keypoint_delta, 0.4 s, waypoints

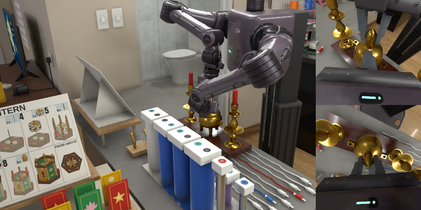R 211 543 1283, 0 100 0, 84 0 -55, 27. L 195 571 1247, 30 52 80, 94 0 -35, 0. Base. Camera 733, -2 39 92, 100 5 0

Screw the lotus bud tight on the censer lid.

R499500500484499508511500491 L495499486538502484462502512 B500500500
